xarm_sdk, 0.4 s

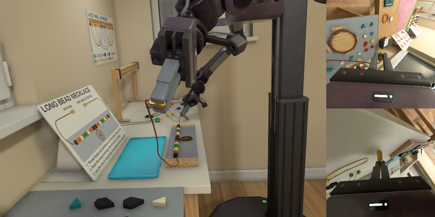R 352 -210 41, 44 72 -53, -61 68 42, 4. L 349 780 340, 31 72 -62, 0 66 75, 14. Base. Camera 305 1141 417, 11 -96 -24, -99 -9 -8
right.set_servo_cartesian([351.6, -210.3, 41.1, 141.9, 47.6, -168.4])
right.set_gripper_position(29)
left.set_servo_cartesian([348.5, 780.2, 340.1, 129.6, 11.8, 166.3])
left.set_gripper_position(106)
base.move(0.0, 0.0, 0.0)

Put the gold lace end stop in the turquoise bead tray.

right.set_servo_cartesian([351.4, -210.4, 40.8, 143.2, 46.8, -167.4])
right.set_gripper_position(0)
left.set_servo_cartesian([370.2, 714.3, 321.3, 132.5, 15.9, 163.7])
left.set_gripper_position(62)
base.move(-0.1, 0.2, 0.0)
